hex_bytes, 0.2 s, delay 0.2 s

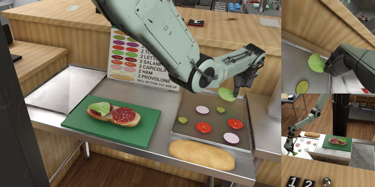R 458 534 857, 0 100 1, 54 -1 84, 0, tips 20 45 149, 24 63 151, 8 54 76, -13 52 68. Base. Camera 609, 2 54 84, 100 -4 0

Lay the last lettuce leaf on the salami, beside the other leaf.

8267D07B4800800800FFF800800800800800800800800800800800800800800800
